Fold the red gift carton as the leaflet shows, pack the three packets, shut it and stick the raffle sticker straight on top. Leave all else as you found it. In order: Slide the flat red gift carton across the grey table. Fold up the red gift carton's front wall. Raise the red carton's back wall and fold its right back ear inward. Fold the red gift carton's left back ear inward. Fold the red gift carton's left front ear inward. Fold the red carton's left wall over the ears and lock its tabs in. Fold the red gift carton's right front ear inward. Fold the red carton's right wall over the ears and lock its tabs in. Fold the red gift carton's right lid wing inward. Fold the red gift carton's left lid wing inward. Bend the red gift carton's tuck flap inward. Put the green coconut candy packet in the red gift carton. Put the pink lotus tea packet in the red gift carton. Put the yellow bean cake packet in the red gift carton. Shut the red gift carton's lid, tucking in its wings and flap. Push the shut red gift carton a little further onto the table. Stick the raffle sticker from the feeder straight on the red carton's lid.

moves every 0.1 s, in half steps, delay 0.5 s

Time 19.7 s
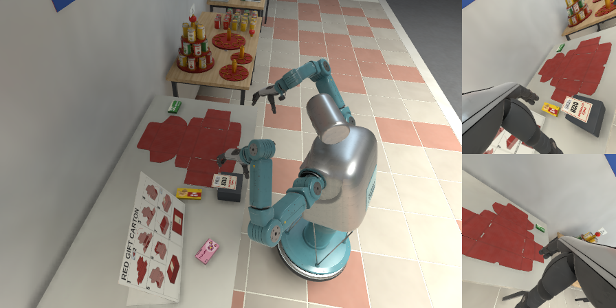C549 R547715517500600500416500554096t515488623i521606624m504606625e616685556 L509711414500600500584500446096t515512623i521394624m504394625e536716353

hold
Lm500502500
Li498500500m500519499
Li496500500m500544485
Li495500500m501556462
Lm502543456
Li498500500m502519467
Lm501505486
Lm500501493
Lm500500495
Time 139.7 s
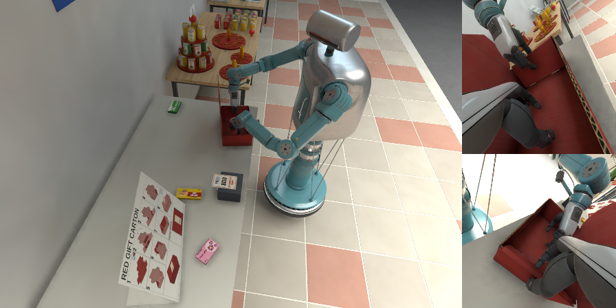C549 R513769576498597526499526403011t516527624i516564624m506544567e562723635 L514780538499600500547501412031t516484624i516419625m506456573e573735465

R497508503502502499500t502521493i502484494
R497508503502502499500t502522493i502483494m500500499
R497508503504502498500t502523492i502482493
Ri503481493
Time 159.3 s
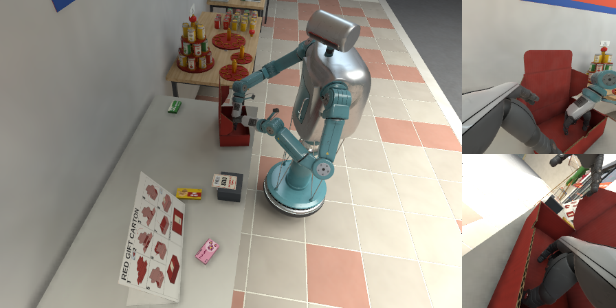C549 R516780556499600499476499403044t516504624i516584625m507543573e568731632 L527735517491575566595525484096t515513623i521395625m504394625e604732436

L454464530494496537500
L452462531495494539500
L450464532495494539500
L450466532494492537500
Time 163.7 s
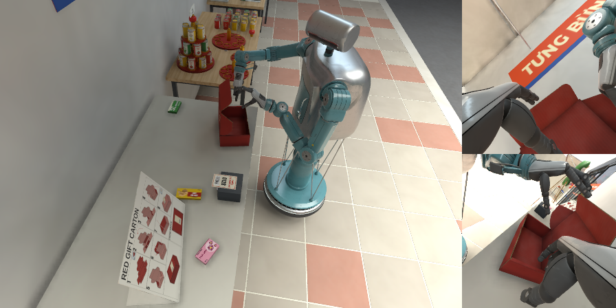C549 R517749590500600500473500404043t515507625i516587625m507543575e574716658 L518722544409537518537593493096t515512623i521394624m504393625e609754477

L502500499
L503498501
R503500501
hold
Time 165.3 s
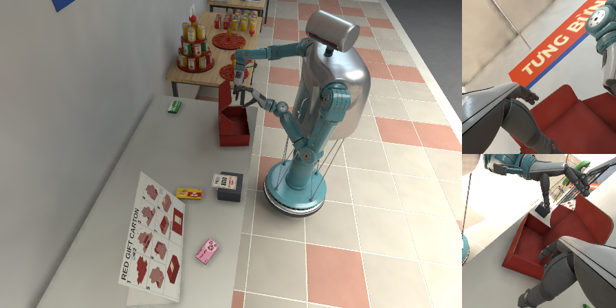C549 R517749590500600500473500404077t515493624i519600626m503569619e574716658 L518722544409537518537593493096t515512623i521394624m504393625e609754477

hold
R502490525498516501500i500499500 L504508462493508488500
R502480551499532503500t500501500m500499500 L505514424487516475500e487472391
R503474564499540503500 L507514408485520469500e478450358
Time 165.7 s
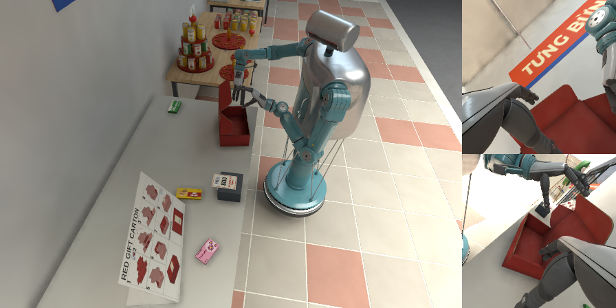C549 R517749590500600500473500404096t516489623i521606624m504604626e574716658 L518722544409537518537593493096t515512623i521394624m504393625e609754477

R499478561499540503500i500499501 L507514408485520469500e473428353
R495484561499540503500m500499500 L506516411483520470500e481406354
R488488559499540503500t499501501m500498500 L506518411482520468500e488388362
R479492559499540503500 L505518409484520468500e497370373
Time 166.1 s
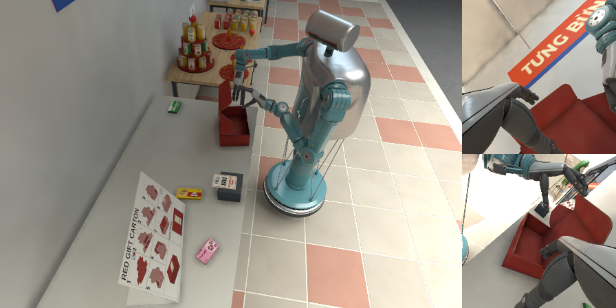C549 R517747594500600500466499406096t516488623i521605624m504606625e578715662 L518723540412543519542590489096t515513623i521394624m504393625e608751467

R470500558499540503500i500499501 L505518409484520468500e508356388
R463504557499538503500 L504518410484520468500e512346408
R462506555499538503500t500502501i500498501m500499500 L503518412485518469500e515352433
R464506550501536502500 L498518423486516471500
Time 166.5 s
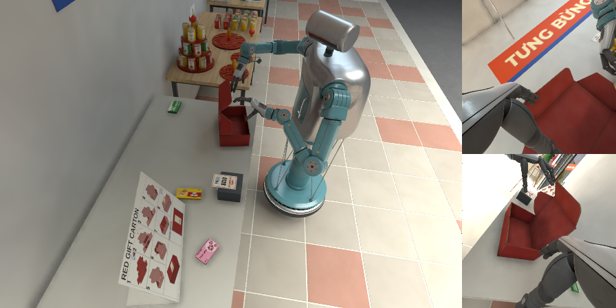C549 R517743606497600499441498420096t516489623i521604625m504605625e587710670 L520727521427563525557577472096t515513623i521394624m504393625e604733437

R468506544502532504500 L491518432487514473500
R470506538501530502500 L482520440488514477500
R472506538499528503500t500504501i500499500m500498500 L470522448489514479500
R470504538499528503500t500501500i501500500m500499500 L462524455488514477500
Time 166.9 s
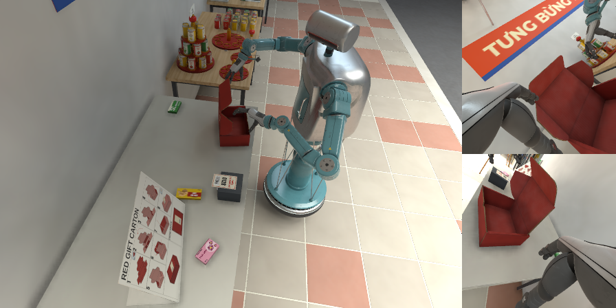C549 R510743618495600499421496439096t515490624i521602626m504603625e590708673 L522731502447581526567559454096t515513623i521394624m504393625e606703417

R470506543499530503500t500502500i500499500 L461524464491514478500
R464506548499536503500t500505501i500497501m500498500 L465522469492514480500
R461506553501538502500t499500500i500499500m500499500 L476516478495510487500
R460506554502540504500t500504501i500497501m500498500
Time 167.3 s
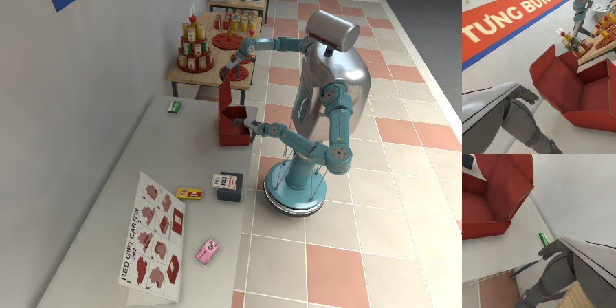C549 R504744627494600500409495460095t515492624i521601626m504603625e590709673 L520735488464591522570542443096t515513623i521394624m504393625e606691415

R461506553500540504500t500498499i500502499m500499500 L497502499497500499500
R461506553500540504500t500503500i500499500m500498500
R460506554499538503500t500498499i500501499
R460508554499538503500t500501500
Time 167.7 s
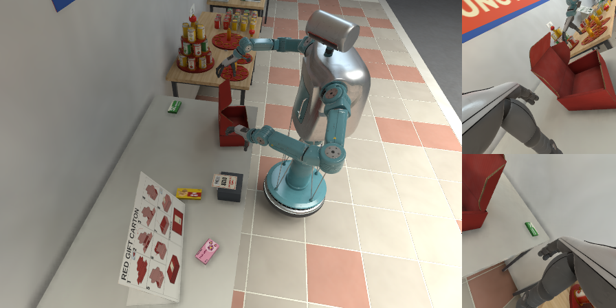C549 R496745638493600501401493486088t515497625i521599626m504600625e589710671 L513741480481596519569527433096t515513623i521394624m504393625e598694417

R460506554502540504500t500505501i500497501m500497500
R460506554502540504500t500499500i500501500m500499500
R461506553499540503500t500503500i500498500m500498500e463498474
R461508553499540503500t500497499i500501499m499500500
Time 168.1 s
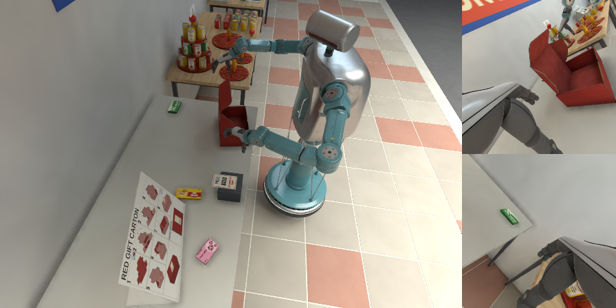C549 R488747648491600503401491511086t515498625i521599626m504599625e584713668 L512741480481597518569526433096t515513623i521394624m504393625e598694417

R468504542502530504500t500499500m500499500
R483504522501516502500t500505501i500497501m500497500
R495500509t500499500i500499500m501500500
Rt500498499m500501500
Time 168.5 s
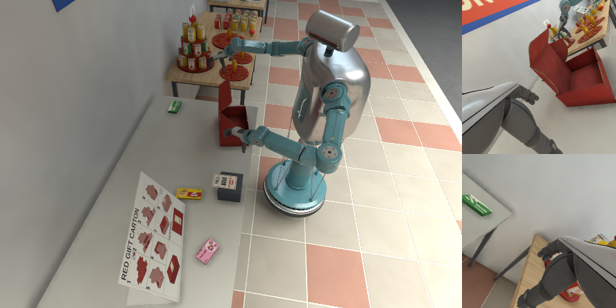C549 R480748660490599505408489538084t515499625i521598626m504597625e577714662 L512741480481597518569526433096t515513623i521394624m504393625e598694417

hold
hold
hold
hold
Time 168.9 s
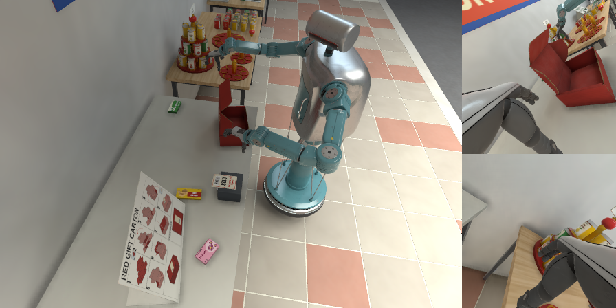C549 R475749667490599506417488554081t515500625i521597626m504595625e572713659 L512741480481597518569526433096t515513623i521394624m504393625e598694417

hold
hold
R500498500
hold
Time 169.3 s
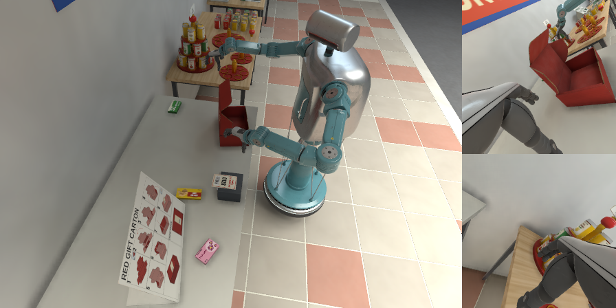C549 R475749667490599506417488554085t515497624i521597626m504597625e572713659 L512741480481597518569526433096t515513623i521394624m504393625e598694417

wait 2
B501500504
B505499515
B510498531
B515498547
B519498558
R499500498 B521498565
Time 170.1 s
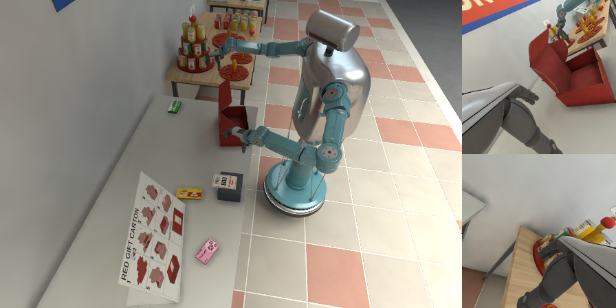C549 R474748666490599506417488554085t515497624i521597626m504597625e572713659 L512741479481597518570526433096t515513623i521394624m504393625e598694417

B521498568
B521498566
B519498560
B515498549
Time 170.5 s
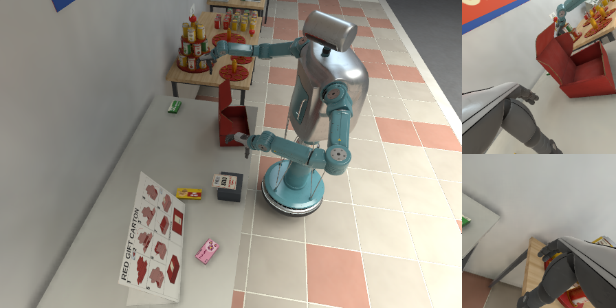C549 R451748641489599504409488540085t515497624i521597626m504597625e552713650 L517741462479597514579526445096t515513623i521394624m504393625e609694414

B511498535
B506499519
hold
hold
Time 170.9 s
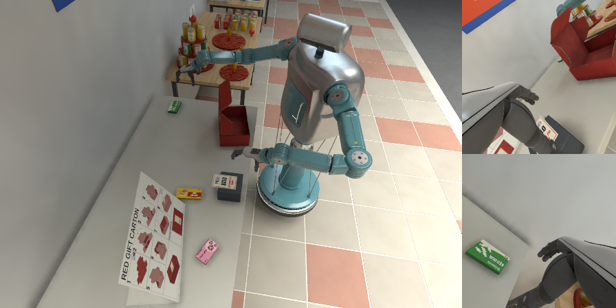C549 R430749608489599503404488524085t515497624i521597626m504597625e525713632 L526741443476597511587526459096t515513623i521394624m504393625e627694412

hold
hold
hold
hold
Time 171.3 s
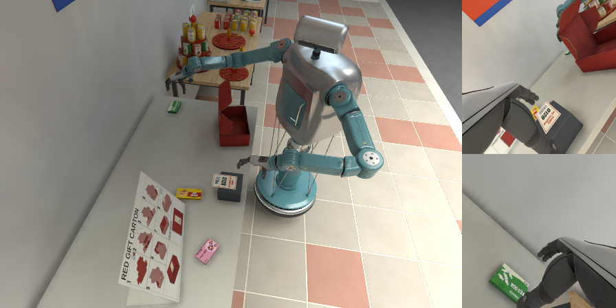C549 R423749594488599502402488517085t515497624i521597626m504597625e516713624 L531741436476597509590526465096t515513623i521394624m504393625e634694412

hold
R476540499
R456576499
R460574497
R474544500501500502500
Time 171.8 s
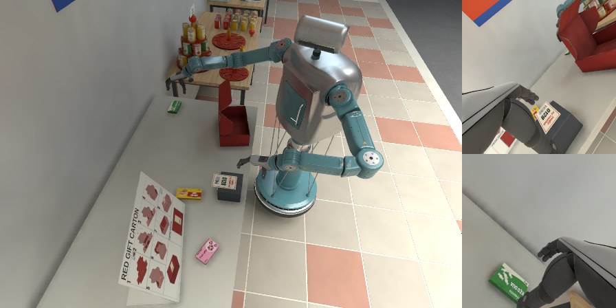C549 R423749594488599502402488517085t515497624i521597626m504597625e516713625 L531741437476597509590526465096t515513623i521394624m504393625e634694412

R487518501
hold
hold
hold
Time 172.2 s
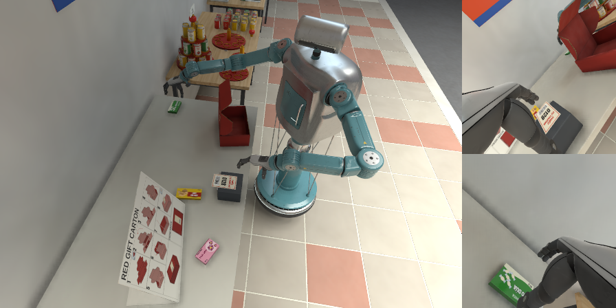C549 R417760594489599502402489517085t515497624i521597626m504597625e514714617 L530741436476597509590526465096t515513623i521394624m504393625e634694412

hold
R503538503500498500500t500501500i500499500
R506574504
R505584502
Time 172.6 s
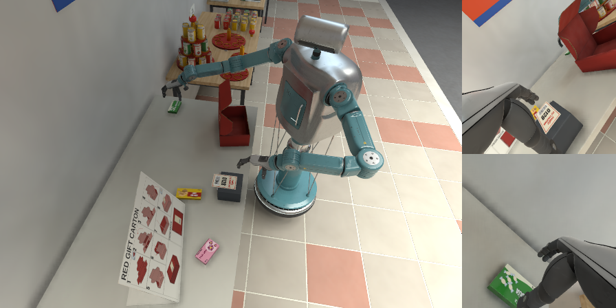C549 R415762594488599502402488517085t515497624i521597626m504597625e513714615 L530741437476597509590526465096t515513623i521394624m504393625e634694412

R503564501t500503500i500498500m500497500
R503542501t500509500i500493500m500492500
R500522500t500513500i500489500m500488500
R500508500i500489500m500488500
R500502500t500503500i500499500m500499500
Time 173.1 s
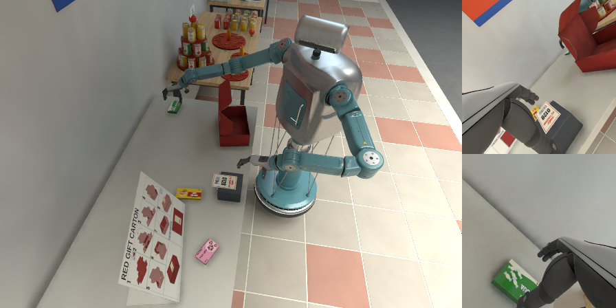C549 R416773595488599502402488517084t515498624i521596626m504597625e514718612 L530741437476597509590526465096t515513623i521394624m504393625e634694412

Rt500507500i500497500m500498500
Rt501511500i500495500m500498500
Rt500512500i500493500m500496500
Rt500510499i500494499m500495499
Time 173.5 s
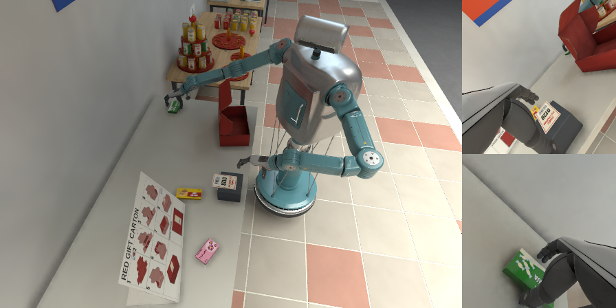C549 R416779595488599502402488516066t515507624i521588626m504588625e514719609 L531741437476597509590526465096t515513623i521394624m504393625e634694412

Rt500510499i500493499m500495499
hold
Ri500493500
hold
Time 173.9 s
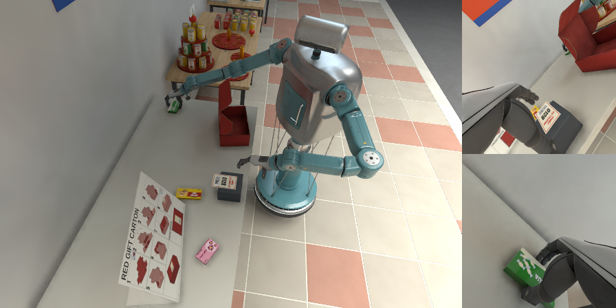C549 R416779595488599502402488517055t515513624i521583626m504584625e514719609 L531741437476597509590526465096t515513623i521394624m504393625e634694412

hold
R500480500
R500456500
R498428501
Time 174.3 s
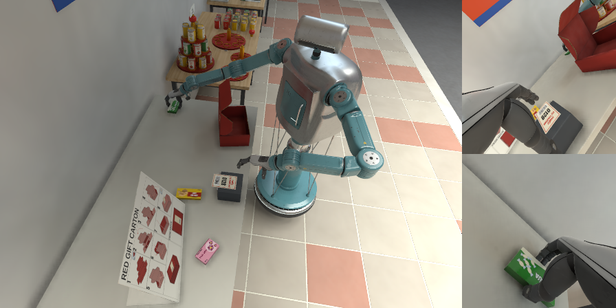C549 R416779595488599502402488517054t515514624i521582625m504583625e514719609 L531741437476597509590526465096t515513623i521394624m504393625e634694412

R501418497
R505436487
R512468476
R509490479
hold
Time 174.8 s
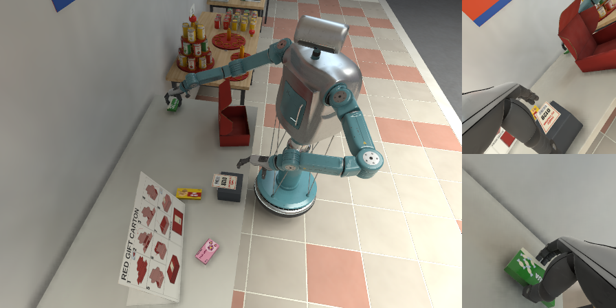C549 R416771595488599502402488517054t515514624i521582625m504583625e515718613 L530741437476597509590526465096t515513623i521394624m504393625e634694412

hold
hold
R501500497 B497502497
B491509488
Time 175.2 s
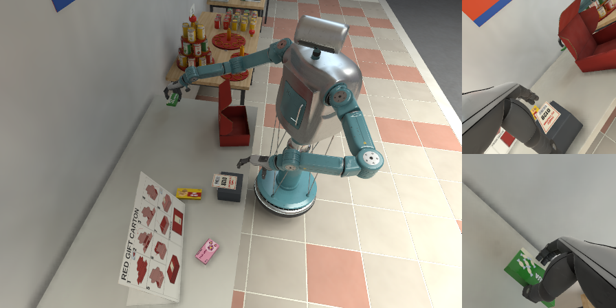C549 R418763591488599502402488517054t515514624i521582625m504583625e515717616 L531741436476597509590526465096t515513623i521394624m504393625e634694412

R502498499 B481519476
B472529465
B465537456
B461542449
B458544446
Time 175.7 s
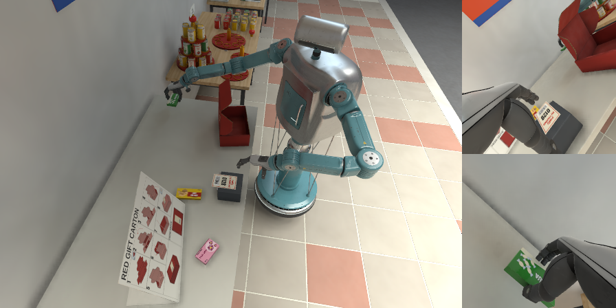C549 R420763593488599502402488518054t515514624i521582625m504583625e518717616 L530741437476597509590526464096t515513623i521394624m504393625e634694411

B459544447
Rt501511499m500496500 B462541450
B467535457
B473527466
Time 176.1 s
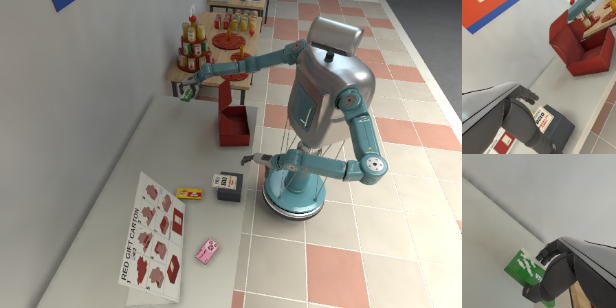C549 R451763612489599504406488532054t515514624i521582625m504583625e546717620 L537741441478597513583526451096t515513623i521394624m504393625e635694402

B482518477
B492508489
hold
hold
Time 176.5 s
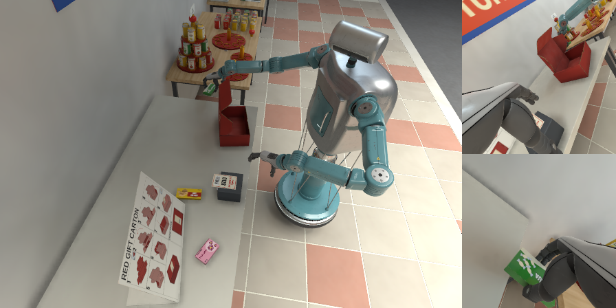C549 R480762624489599505411488544054t515514625i521582625m504583625e580717619 L544741443479597516576526441096t515513623i521394624m504393625e635694390

hold
hold
hold
hold
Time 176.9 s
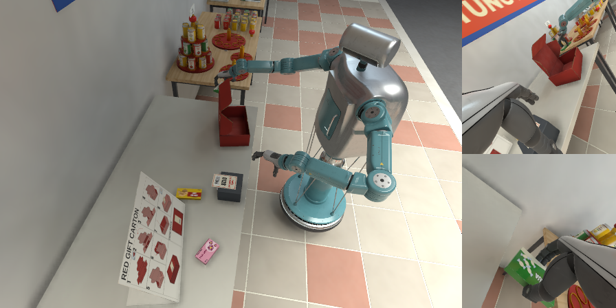C549 R490763627489599506413488548054t515514625i521582625m504583625e590717618 L545741444480597516573526437096t515513623i521394624m504393625e635694387

hold
hold
R529488466500486500500
R558478431500472500500
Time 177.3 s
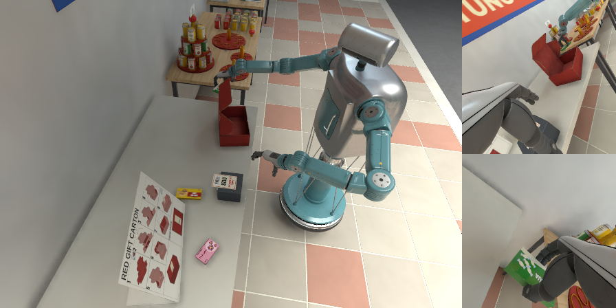C549 R490763627489599506413488548054t515514625i521582625m504583625e589717619 L545741444480597516574526437096t515513623i521394624m504393625e635694387

R575474415500464500500
R574472413500464500500
R572472414499464498500
R572474414499464498500
R571474414499464498500e529490529
R566476414499466498500
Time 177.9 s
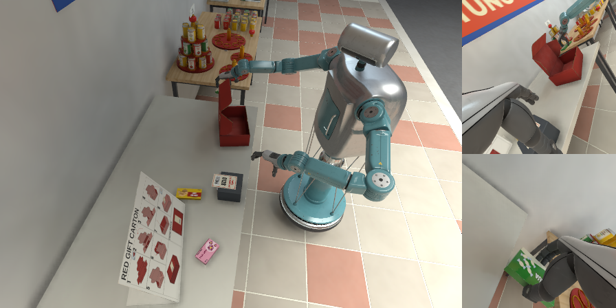C549 R497760618488599505408487537054t515514625i521582625m504583625e598720626 L545741444480597516573526437096t515513623i521394624m504393625e635694387

R551480414499472498500
R532488411499476498500
R504496410499484498500
R479502407
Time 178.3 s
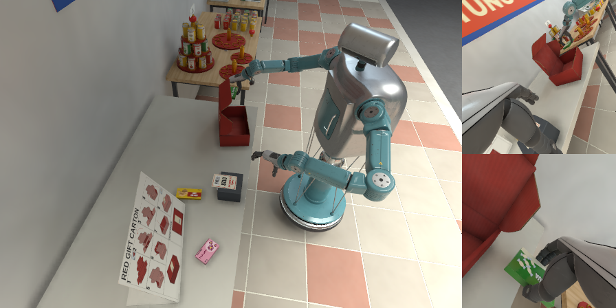C549 R512754600487599502402487512054t515514625i521582625m504583625e607720632 L545741444480597516574526437096t515513623i521394624m504393625e635694387

R459512407
R447516409
R451514425500502500500
R462510446
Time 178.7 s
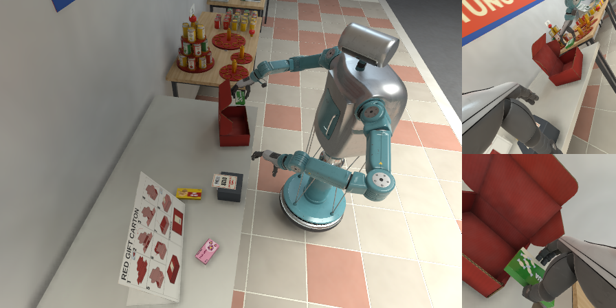C549 R521751582488599499401488493054t515514625i521582625m504582625e605722629 L545741444480597516574526437096t515513623i521394624m504393625e635694387

R480506472
hold
R500500500499502503500
hold
